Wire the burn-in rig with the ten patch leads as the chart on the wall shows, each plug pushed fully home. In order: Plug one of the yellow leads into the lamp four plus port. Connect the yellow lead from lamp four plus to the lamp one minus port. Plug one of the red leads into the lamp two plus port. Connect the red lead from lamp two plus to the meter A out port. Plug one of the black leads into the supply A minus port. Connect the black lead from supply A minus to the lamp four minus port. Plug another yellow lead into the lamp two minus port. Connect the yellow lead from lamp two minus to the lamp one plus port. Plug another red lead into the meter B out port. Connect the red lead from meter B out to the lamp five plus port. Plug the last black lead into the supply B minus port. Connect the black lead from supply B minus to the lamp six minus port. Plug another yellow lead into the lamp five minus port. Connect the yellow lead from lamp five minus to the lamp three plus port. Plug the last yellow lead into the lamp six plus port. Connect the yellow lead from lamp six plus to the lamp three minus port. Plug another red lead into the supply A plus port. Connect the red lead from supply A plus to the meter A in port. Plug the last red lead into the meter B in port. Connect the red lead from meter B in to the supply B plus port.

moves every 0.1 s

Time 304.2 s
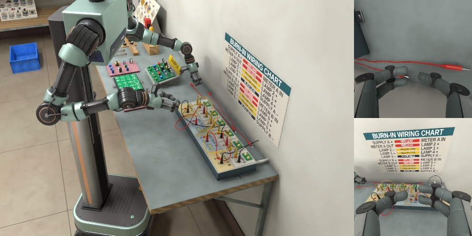C536 R504717581586533539542500409018t500482630i512517631m488517630e375711554 L536786732529593478473530591018t500518630i512483630m488483630e444704744

L496496495501495499500
L492495491502488499500
L490499491504477499500
L491505493506468499500
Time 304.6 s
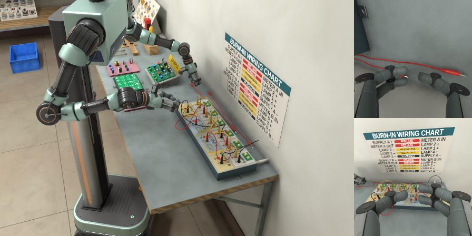C536 R504717582586533539542500409018t500482630i512517631m488517630e375711554 L534785731532593483463528588018t500518630i512483630m488483630e439704743

L492508495508462499500
L493508498508460499500
L495506502508459498500
L496504505508459498500
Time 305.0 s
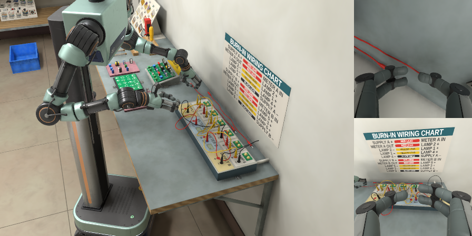C536 R504717581586533539542500409018t500482630i512517631m488517630e375711554 L531788730534593512422521559018t500518630i512483630m488483630e435713732

L496503508508459499500
L496501510508459499500
L497500513508460499500
L498499515508459499500
